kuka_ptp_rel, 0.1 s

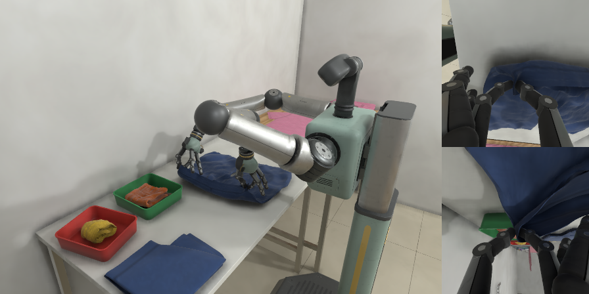R joints 100 -1 -118 52 -26 38 -9, 695 172 97, 7 67 -74, -100 4 -7, 0, tips 0 -8 146, 23 104 128, 0 8 148, -23 90 139. L joints 127 41 -116 141 -61 13 19, 360 134 91, 3 -13 -99, 99 16 0, 0, tips 0 8 146, 23 -78 145, 0 -9 148, -23 -78 145. Torso joints 617. Base. Camera -181 1101 764, 52 -75 -41, -82 -57 0

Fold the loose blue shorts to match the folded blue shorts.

R: PTP_REL {A1 -0.36, A2 0.37, A3 1.05, A4 0.16, A5 -1.26, A6 -0.44, A7 -1.18}
L: PTP_REL {A1 -0.16, A2 -0.22, A3 0.01, A4 -0.05, A5 0.07, A6 -0.17, A7 0.13}
SET_torso({t1 1.1})
SET_base({forward 0.0, left 1.5, turn_left -0.01})
